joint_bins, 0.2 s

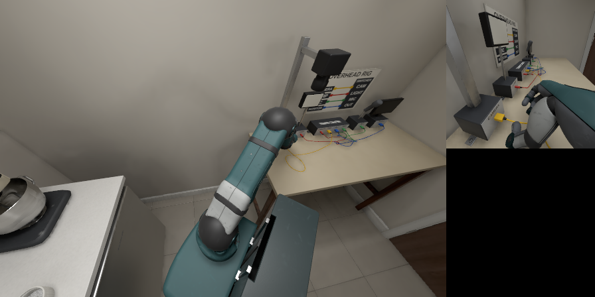R joints 97 46 96 -18 58, 9 -707 974, 45 -54 -71, -77 -64 1, 24, tips 16 20 106, 16 74 108, 6 44 74. Torso joints 677. Base. Head -59 47. Camera -19 104 1629, 36 -59 -73, -86 -52 0

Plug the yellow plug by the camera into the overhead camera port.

132 105 156 124 129 65 128 128 128 128 128 128 128 128 128 128 128 128 128 128 128
